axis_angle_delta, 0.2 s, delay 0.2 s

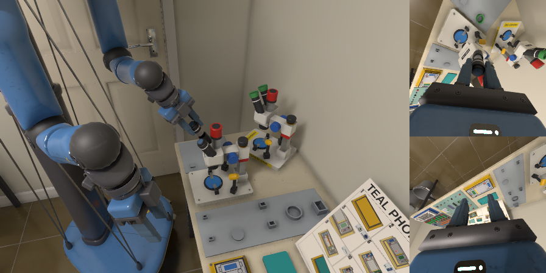R 396 -391 299, 32 0 -95, 0 100 0, 44. L 411 -20 265, 49 17 -86, 54 72 44, 29. Base. Camera 543 -684 801, -11 75 -65, 99 14 -1

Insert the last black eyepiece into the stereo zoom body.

right position: 0.0 0.0 0.0
left position: 0.7 0.2 -1.2; rotation: -0.61 -0.79 0.00 0.5; gripper: 0.0
base: 0.0 0.0 0.0
